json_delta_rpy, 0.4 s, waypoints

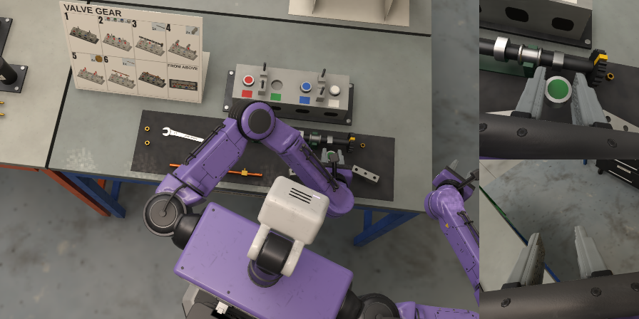R 593 -384 115, 79 -21 -57, -26 -97 0, 39. L 478 -34 89, 77 29 -57, 35 -94 0, 33. Base. Camera -54 6 1448, 28 14 -95, 45 -89 0

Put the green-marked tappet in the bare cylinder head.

{"right": {"position": {"x": 0.2, "y": 0.7, "z": 0.1}, "rotation": {"roll": -0.1, "pitch": 0.0, "yaw": 0.0}}, "left": {"position": {"x": 80.8, "y": 144.3, "z": 38.0}, "rotation": {"roll": 0.0, "pitch": -0.3, "yaw": 3.8}, "grip": 0.00}}
